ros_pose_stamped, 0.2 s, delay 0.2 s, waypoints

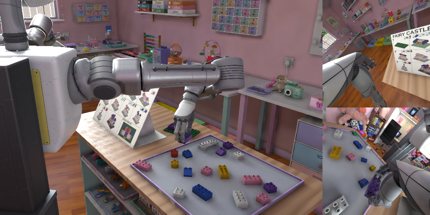R 384 -478 82, -1 1 -100, -90 44 1, 57, tips 13 14 134, 26 87 135, 7 87 135, -11 46 61. L 552 107 315, 0 0 -100, -100 0 0, 104, tips 9 10 133, 25 -112 135, 6 -113 135, -11 -113 131. Base. Camera -726 -490 634, 93 10 -36, 10 -99 0
right_pose: {position: {x: 0.3837, y: -0.4776, z: 0.0824}, orientation: {x: 0.527, y: -0.850, z: -0.007, w: 0.001}}
right_gripper: {position: 0.0570}
right_thumb: {thumb_x: 0.0125, thumb_y: 0.0135, thumb_z: 0.1340}
right_index: {index_x: 0.0258, index_y: 0.0867, index_z: 0.1353}
right_middle: {middle_x: 0.0069, middle_y: 0.0867, middle_z: 0.1351}
right_ring: {ring_x: -0.0107, ring_y: 0.0462, ring_z: 0.0605}
left_pose: {position: {x: 0.5520, y: 0.1067, z: 0.3151}, orientation: {x: -0.707, y: 0.707, z: 0.001, w: 0.000}}
left_gripper: {position: 0.1037}
left_thumb: {thumb_x: 0.0088, thumb_y: 0.0099, thumb_z: 0.1331}
left_index: {index_x: 0.0249, index_y: -0.1124, index_z: 0.1349}
left_middle: {middle_x: 0.0065, middle_y: -0.1126, middle_z: 0.1353}
left_ring: {ring_x: -0.0113, ring_y: -0.1132, ring_z: 0.1313}
base: {forward: 0.0000, left: 0.0000, turn_left: 0.000}

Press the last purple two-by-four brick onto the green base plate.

right_pose: {position: {x: 0.4893, y: -0.4891, z: 0.0798}, orientation: {x: 0.526, y: -0.850, z: -0.002, w: 0.000}}
right_gripper: {position: 0.0427}
right_thumb: {thumb_x: 0.0174, thumb_y: 0.0599, thumb_z: 0.1199}
right_index: {index_x: 0.0237, index_y: 0.0628, index_z: 0.1303}
right_middle: {middle_x: 0.0060, middle_y: 0.0618, middle_z: 0.1273}
right_ring: {ring_x: -0.0107, ring_y: 0.0457, ring_z: 0.0604}
left_pose: {position: {x: 0.5518, y: 0.1068, z: 0.3152}, orientation: {x: -0.707, y: 0.707, z: 0.001, w: -0.001}}
base: {forward: 0.0001, left: -0.0002, turn_left: 0.001}
